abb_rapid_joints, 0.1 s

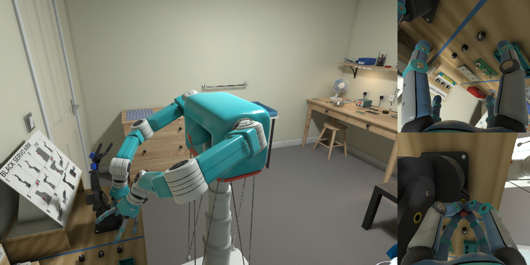R joints 70 10 -72 64 61 -83 -61, 496 -6 896, 12 -6 -99, -61 78 -12, 9, tips 0 -10 123, 10 0 123, 0 12 122, -13 0 123. L joints 79 43 -99 106 -141 59 -86, 517 144 934, 57 -6 -82, -82 10 -57, 126, tips 0 73 123, 73 0 123, 0 -73 123, -73 0 123. Torso joints 539. Base. Camera 504 897 1595, -37 -85 -38, -92 39 0
T_ROB_R: MoveAbsJ [69.6,9.9,-71.8,64.4,61.2,-83.0,-61.0], vmax, fine, tool0;
T_ROB_R: g_MoveTo 8.8;
T_ROB_R: Set_thumb [0.0,-10.2,122.5];
T_ROB_R: Set_index [9.6,0.0,123.2];
T_ROB_R: Set_middle [0.0,12.0,122.5];
T_ROB_R: Set_ring [-12.7,0.0,122.8];
T_ROB_L: MoveAbsJ [79.2,43.4,-99.1,106.0,-140.8,59.2,-85.6], vmax, fine, tool0;
T_ROB_L: g_MoveTo 126.1;
T_ROB_L: Set_thumb [0.0,72.8,123.1];
T_ROB_L: Set_index [72.8,0.0,123.4];
T_ROB_L: Set_middle [0.0,-72.8,123.1];
T_ROB_L: Set_ring [-72.8,0.0,123.1];
Set_torso [538.9];
Set_base [0.0,0.0,0.0];

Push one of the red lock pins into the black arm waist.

T_ROB_R: MoveAbsJ [69.3,9.6,-71.9,63.6,61.0,-82.5,-61.3], vmax, fine, tool0;
T_ROB_R: g_MoveTo 0.0;
T_ROB_R: Set_thumb [-1.0,-4.7,119.5];
T_ROB_R: Set_index [-0.4,4.0,118.2];
T_ROB_R: Set_middle [-4.0,-5.9,111.5];
T_ROB_R: Set_ring [5.3,4.0,112.8];
T_ROB_L: Set_thumb [0.0,72.7,123.1];
T_ROB_L: Set_index [72.7,0.0,123.5];
